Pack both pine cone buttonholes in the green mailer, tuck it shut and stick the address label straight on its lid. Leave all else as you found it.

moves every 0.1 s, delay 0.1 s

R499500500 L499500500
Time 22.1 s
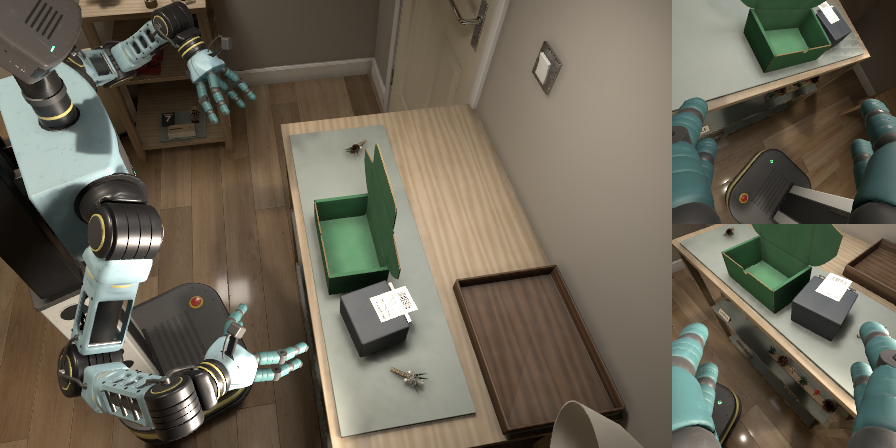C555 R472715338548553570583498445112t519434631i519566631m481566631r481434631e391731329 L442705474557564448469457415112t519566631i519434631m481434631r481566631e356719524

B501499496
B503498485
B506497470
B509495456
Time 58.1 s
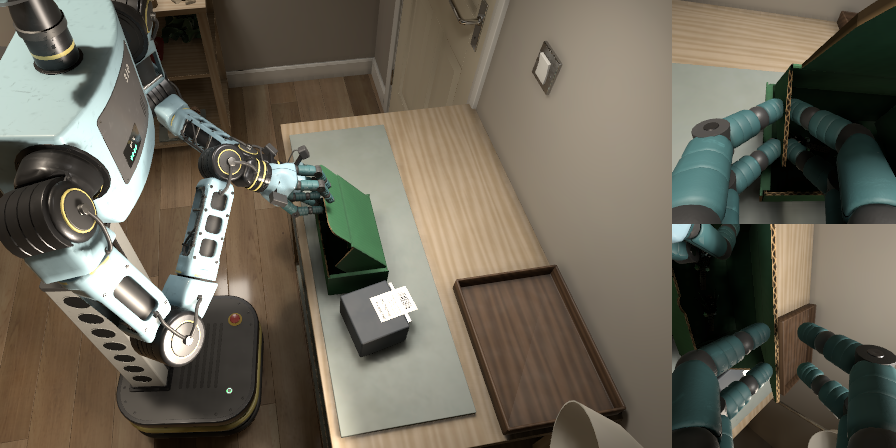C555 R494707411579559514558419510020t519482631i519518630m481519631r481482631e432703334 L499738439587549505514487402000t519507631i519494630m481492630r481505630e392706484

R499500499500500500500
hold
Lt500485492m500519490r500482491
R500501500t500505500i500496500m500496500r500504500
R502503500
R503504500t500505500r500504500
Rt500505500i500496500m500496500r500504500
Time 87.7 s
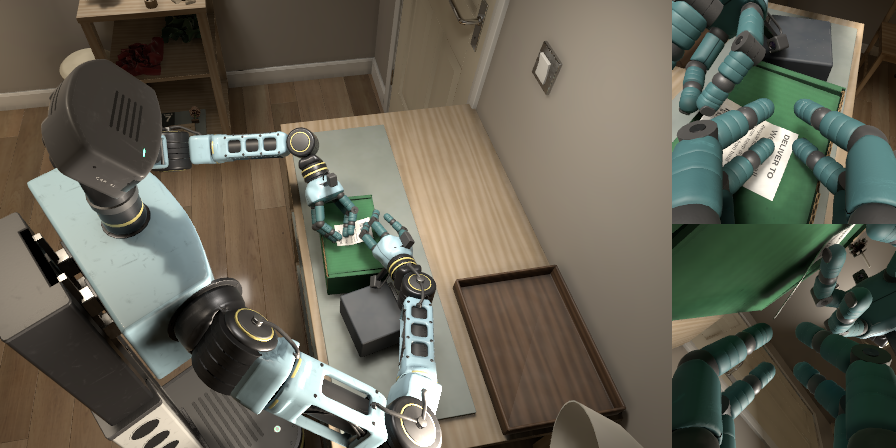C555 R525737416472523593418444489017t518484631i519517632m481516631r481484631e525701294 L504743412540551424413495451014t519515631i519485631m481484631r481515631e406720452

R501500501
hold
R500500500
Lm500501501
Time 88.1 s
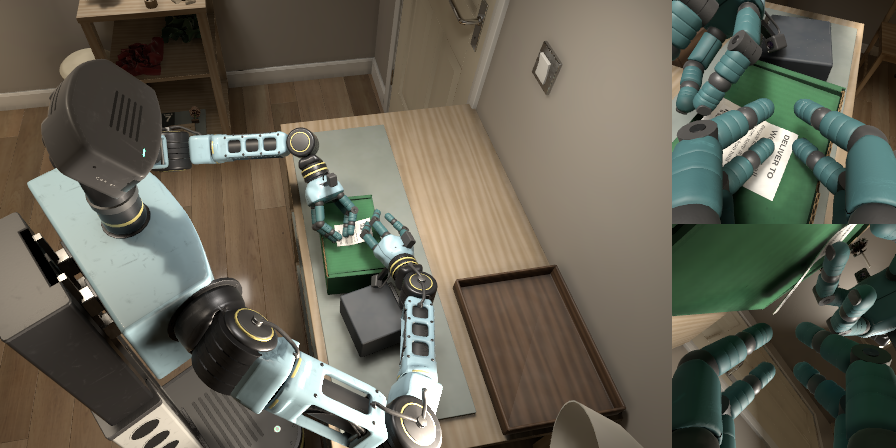C555 R526737417472523593418444489017t518484631i519517632m481516631r481484631e525701294 L504743412540551424413495451014t519515631i519485631m481484631r481515631e406720452

hold
hold
R504497500 Lm500502500
R510494500 L499504500500500501500
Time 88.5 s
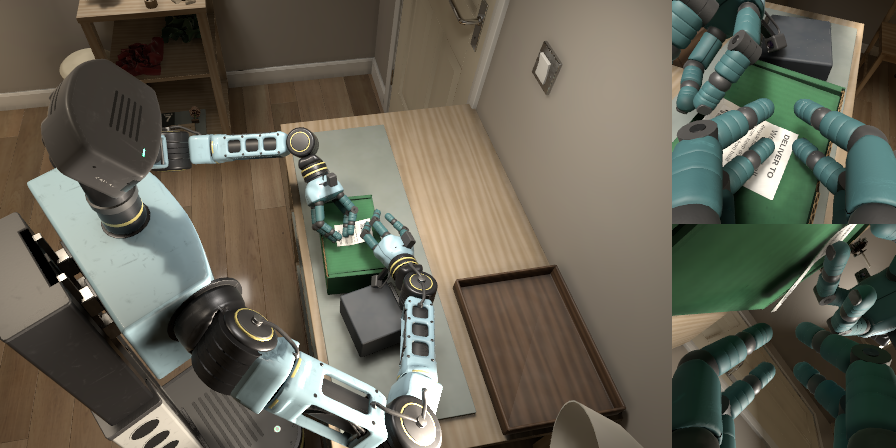C555 R526737417472523593418444489017t518484631i519517632m481516631r481484631e525701294 L504743412540551424413495451014t519515631i519485631m481485632r481515631e406720452

R518487495 L500499504501500498500
R523481486 L503495509501500495500
R523477467 L508494518501500493500
R519475451 L512496523501500493500m500499500
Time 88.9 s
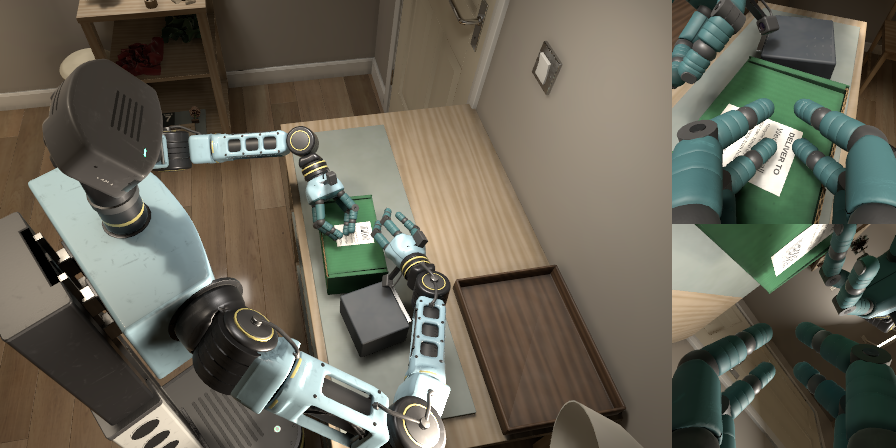C555 R533733414472523593418444490017t518484631i519517632m481516631r481484631e526699293 L505742414542551425413499451014t519515631i519485631m481486631r481515631e406720452

R513477446 L510503518501500495500
R509481453 L505508509
R505488470 L501504502m500499500
R502495486 L499498498
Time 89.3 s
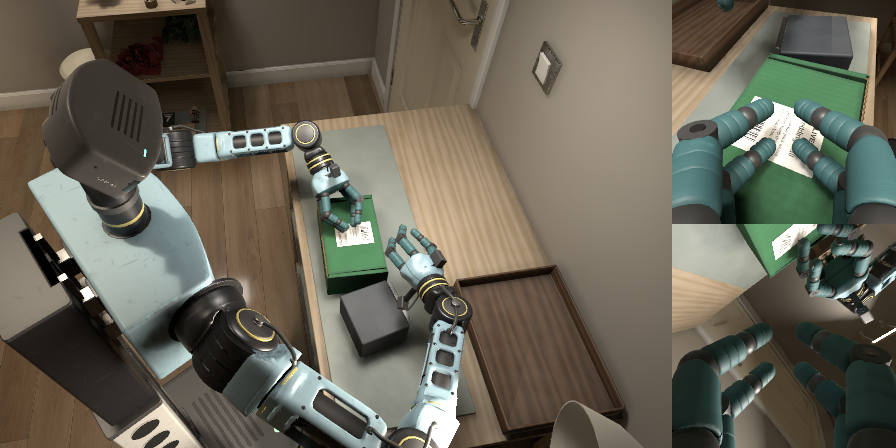C555 R538726397473524593418444490017t518484631i519517632m481516631r481484631e523690280 L509743420545549425413504451014t519515631i519485631m481486631r481515631e408719452

L500496491
L501497485
L500502486
L499506491
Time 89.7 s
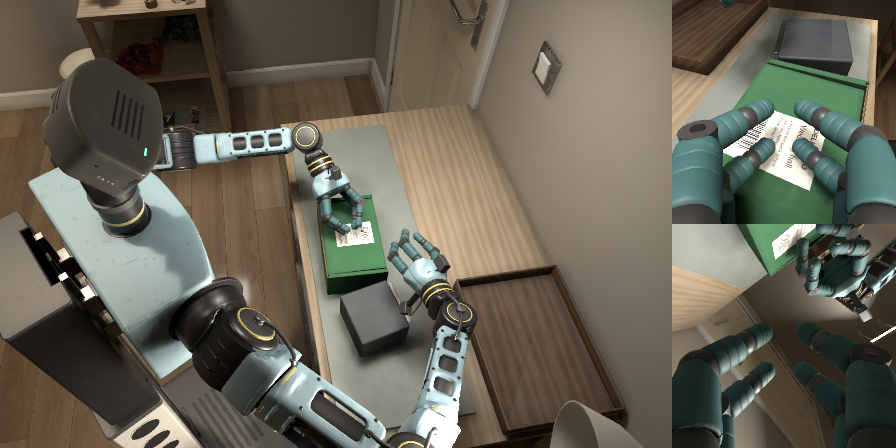C555 R538725395472523593418444490017t518484631i519517632m481516631r481484631e522688278 L509742417545549425413504451014t519515631i519485631m481485631r481515631e408720451

L499502496
L499497496
L501496490
L502497484
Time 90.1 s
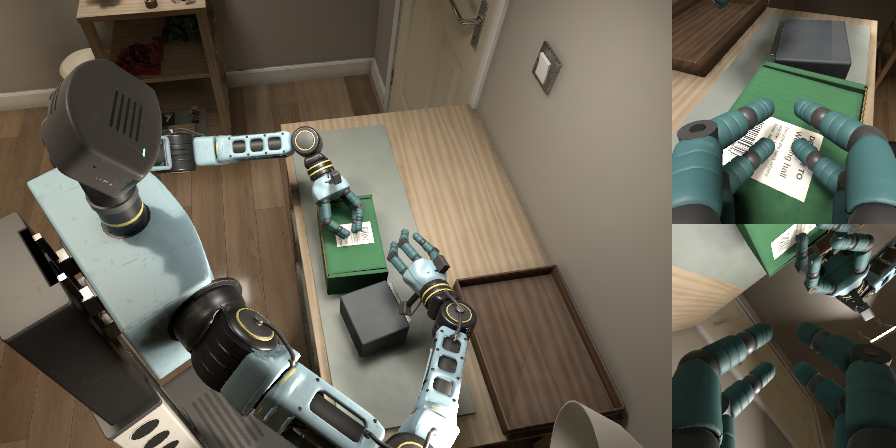C555 R538725395472523593418444489017t518484631i519517632m481516631r481484631e522688278 L509743415545549425413504451014t519515631i519485631m481485631r481515631e408720450

L501502486
L499506492
L500502498
L503497500
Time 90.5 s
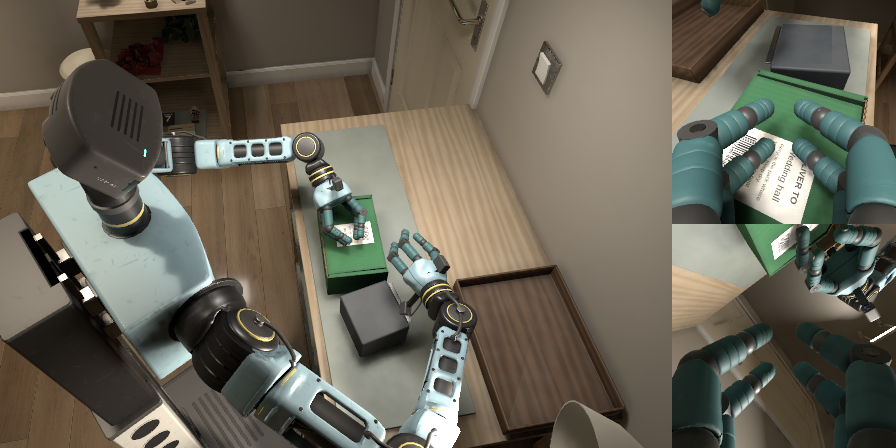C555 R538725395472523593418444489017t518484631i519517632m481516631r481484631e522688278 L510743411545549425413504451014t519515631i519485631m481485631r481515631e409721449

L514496500
L524496501
L520501500
L510505500
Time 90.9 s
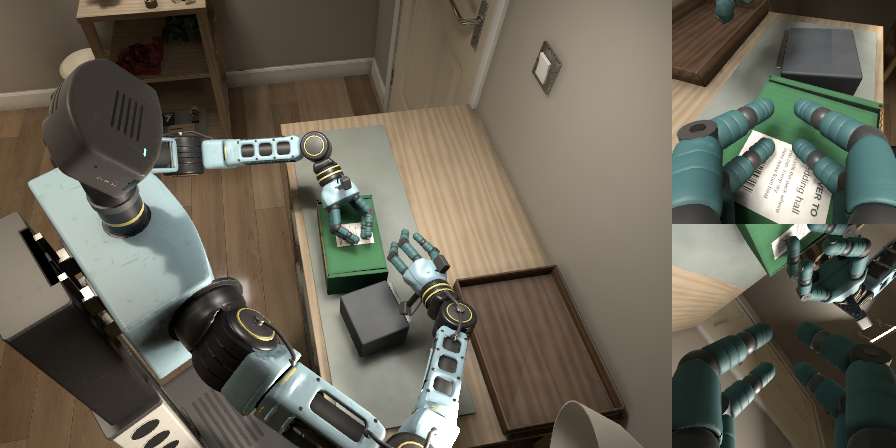C555 R538725395472523593418444489017t518484631i519517632m481516631r481484631e522688278 L516742411545549425413504451014t519515631i519485631m481485631r481515631e413720448

L502502501
L498497504
L497496511e500495506
L497497517e499494507
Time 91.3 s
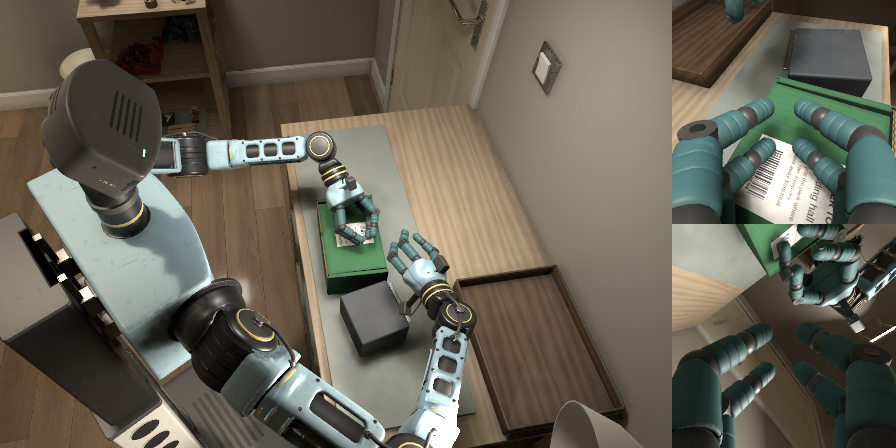C555 R538725395472523593418444489017t518484631i519517632m481516631r481484631e522688278 L517742411545549425413504451014t519515631i519485631m481485631r481515631e416719447

L497502514
L497506507
L498502503
L498497504500500500500
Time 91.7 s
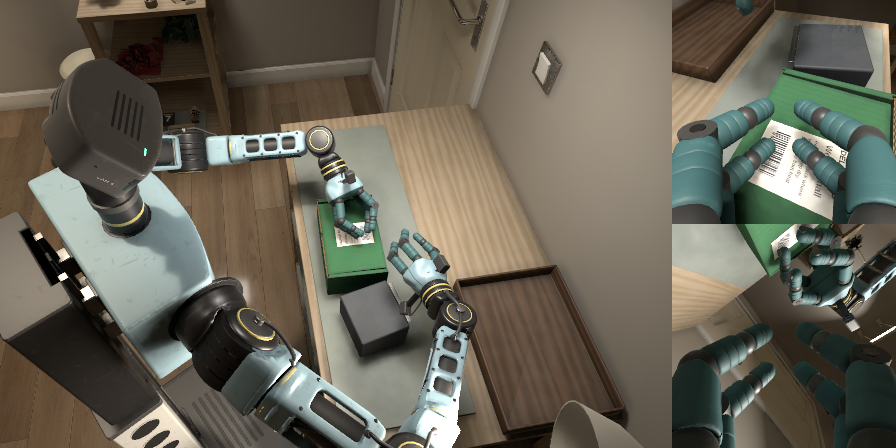C555 R538725395472523593418444489017t518484631i519517632m481516631r481484631e522688278 L517743415545549425413504451014t519515631i519485631m481485631r481515631e416718449

L498496511
L497497517
L496502514
L497506507
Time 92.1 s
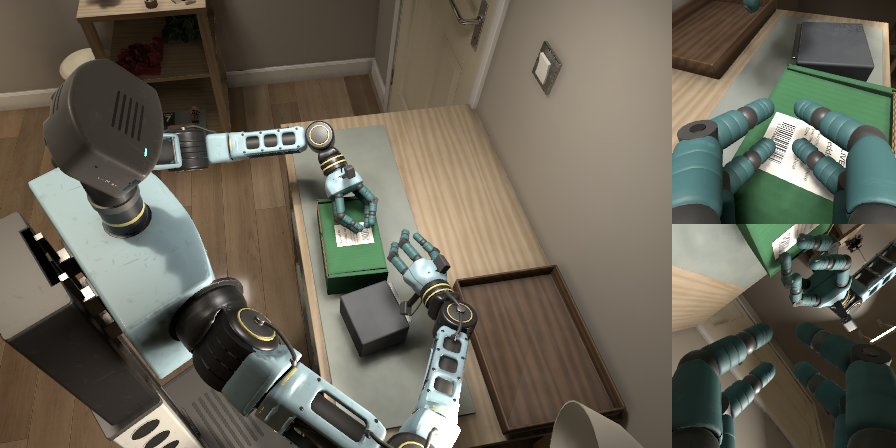C555 R538725395472523593418444489017t518484631i519517632m481516631r481484631e522688278 L516742419545549425413504451014t519515631i519485631m481485631r481515631e416717450

L498502503
L498494503
L496485507
L493477510
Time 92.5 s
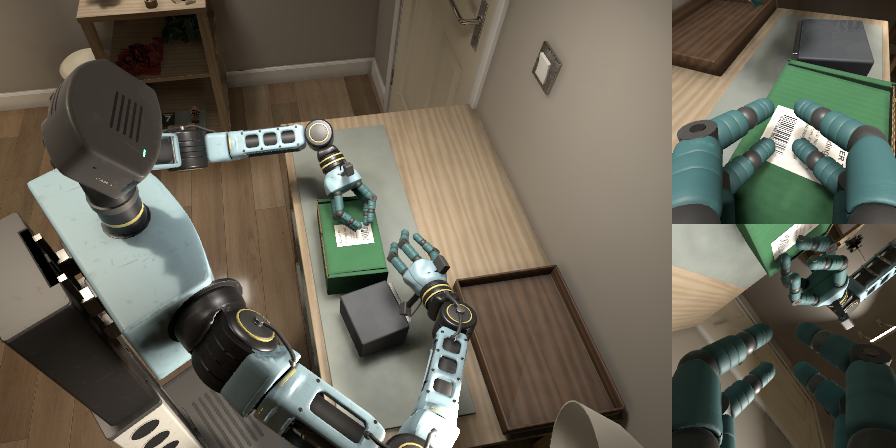C555 R538725395472523593418444489017t518484631i519517632m481516631r481484631e522688278 L516742421545549425413504451014t519515631i519485631m481485631r481515631e416717450

L493481508
L495489504
hold
hold
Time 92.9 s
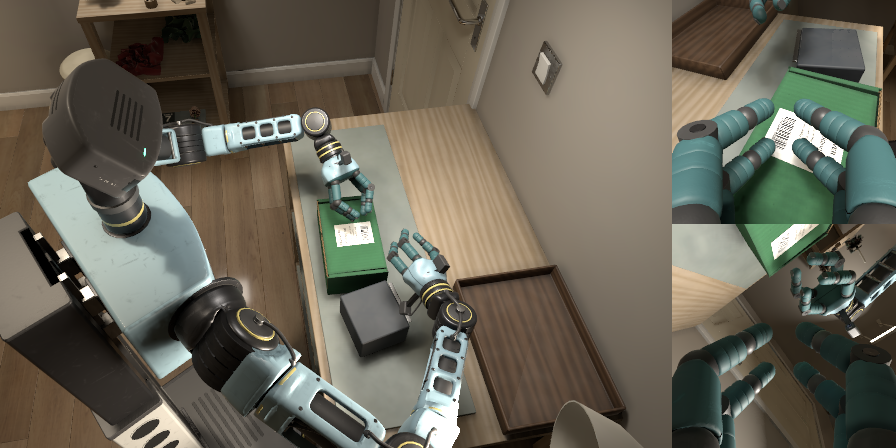C555 R538725395472523593418444489017t518484631i519517632m481516631r481484631e522688278 L514736423545549425413504451014t519515631i519485631m481485631r481515631e414716452

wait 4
R498499499
hold
R498499500
hold
hold
Rt500488501i500512500m500512500r500487500 L491492510t500512500i500488500m500488500r500512500
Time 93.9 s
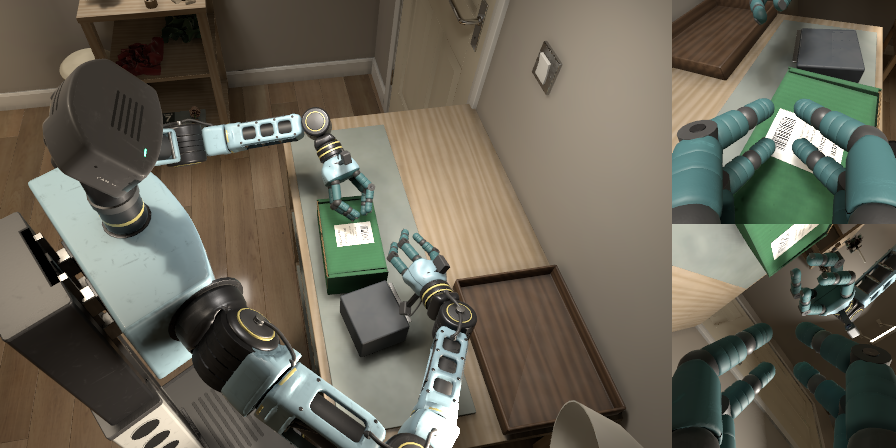C555 R538725395472523593418444489017t518484631i519517632m481516631r481484631e522688278 L515736423545549425413504451014t519515631i519485631m481485631r481515631e414716452

Rt500486501i500514500m500515500r500485500 L482485520t500516500i500485500m500484500r500516500
Rt500488500 L473476532t500513500
Ri500506499 L468472538
L470473536
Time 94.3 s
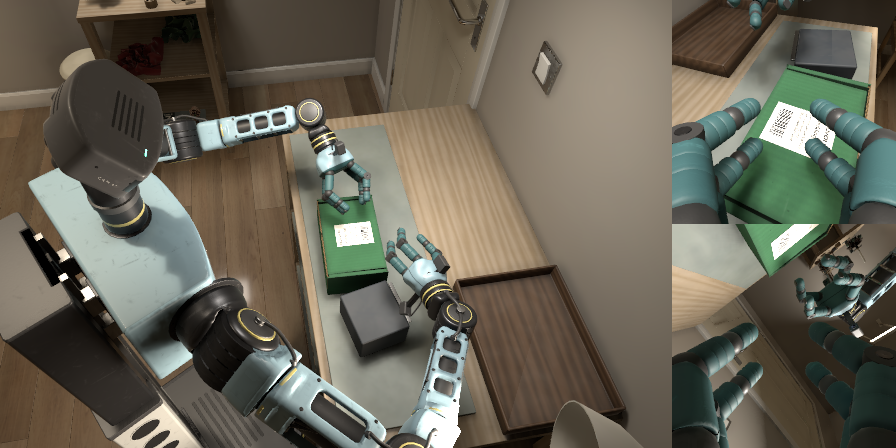C555 R538725395472523593418444489041t518471632i519528632m481528631r481472632e522688278 L510732429545549425413504451040t519529631i519473631m481472631r481528631e410714455

L475478530r500501500
L484486518i500499500
hold
hold
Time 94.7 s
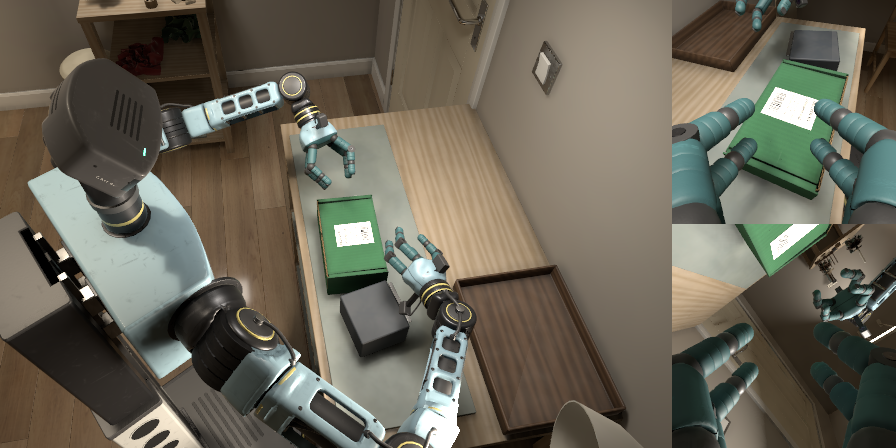C555 R538725395472523593418444489045t518469631i519530631m481531631r481470631e522688278 L501724440545549425413504451044t519531631i519470631m481469631r481531631e404711460

hold
hold
hold
hold
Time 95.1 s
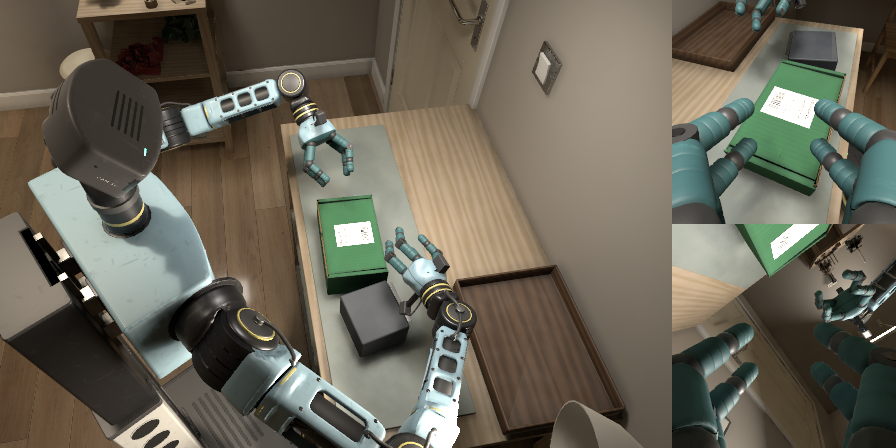C555 R538725395472523593418444489045t518469631i519530631m481531631r481470631e522688278 L501724440545549425413504451044t519531631i519470631m481469631r481531631e404711460

hold
hold
hold
hold
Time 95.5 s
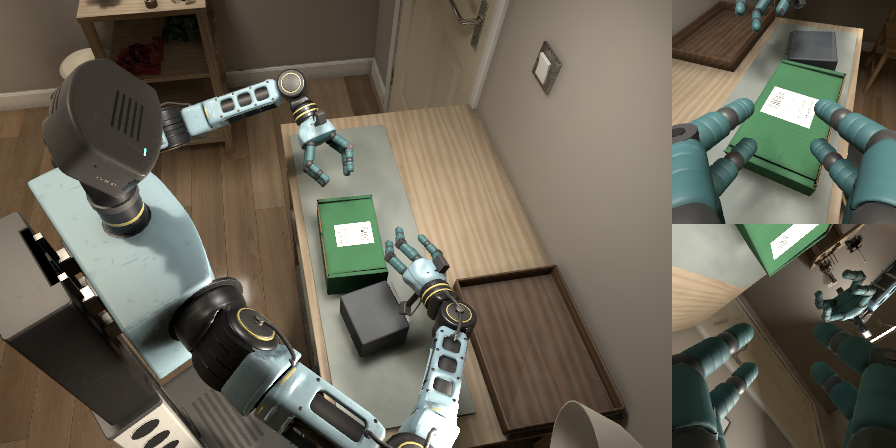C555 R538725395472523593418444489045t518469631i519530631m481531631r481470631e522688278 L501724440545549425413504451044t519531631i519470631m481469631r481531631e404711460

done
